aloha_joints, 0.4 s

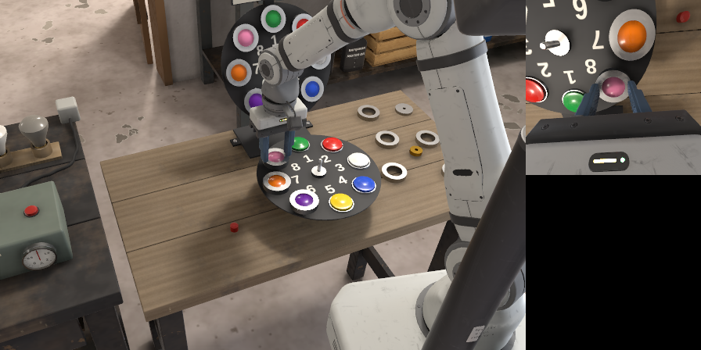R joints -29 27 109 0 44 16, 496 243 99, 0 0 -100, -23 97 0, 45. Torso joints 451. Camera -356 446 847, 72 -15 -68, -18 -98 2
[-0.509, 0.466, 1.904, -0.001, 0.769, 0.275, 0.41, 0.451]

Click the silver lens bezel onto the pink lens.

[-0.509, 0.497, 1.907, -0.001, 0.736, 0.275, 0.41, 0.450]
